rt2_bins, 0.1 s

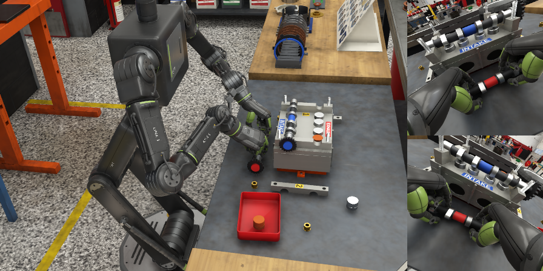R 361 -47 21, 1 27 -96, 100 2 1, 6, tips 16 39 121, 15 75 124, 6 45 63, -10 43 56, -22 41 51. L 362 49 17, 1 -36 -93, -100 1 -2, 16, tips 15 -26 123, 15 -71 125, 7 -43 70, -10 -41 60, -22 -41 55. Base. Camera 560 -1371 1026, -23 79 -57, 97 22 -7

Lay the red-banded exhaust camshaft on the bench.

0 128 128 128 128 128 128 240 128 128 128 128 128 128 128 128 128 128 128 128 128 128 128 128 128 128 128 128 128 208 128 128 128 128 128 128 128 128 128 128 128 128 128 128 128 128 128 128
